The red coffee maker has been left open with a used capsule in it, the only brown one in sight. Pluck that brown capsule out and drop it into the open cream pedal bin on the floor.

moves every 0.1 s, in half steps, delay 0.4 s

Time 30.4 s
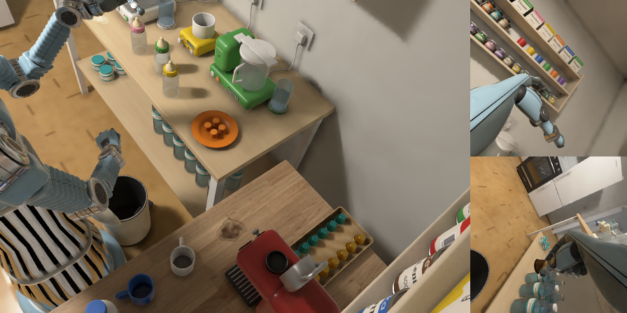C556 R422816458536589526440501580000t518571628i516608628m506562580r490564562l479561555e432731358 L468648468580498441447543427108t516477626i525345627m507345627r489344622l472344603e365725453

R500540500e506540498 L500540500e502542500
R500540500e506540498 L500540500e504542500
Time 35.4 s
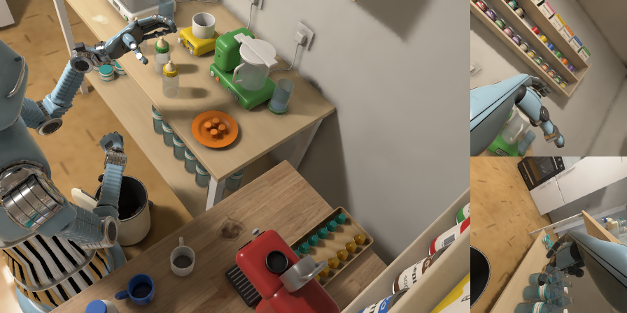C556 R422831467536589526440501580027t517553628i516625628m507569582r491563571l480560563e433775354 L468688468580498441447543427108t516477626i525345627m507345627r489344622l472344603e370768453

hold
hold
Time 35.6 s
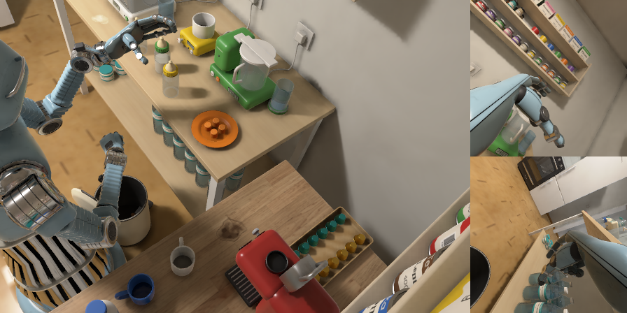C556 R422831467536589526440501580027t517553628i516625628m507569582r491563571l480560563e433775354 L468688468580498441447543427108t516477626i525345627m507345627r489344622l472344603e370768453

done
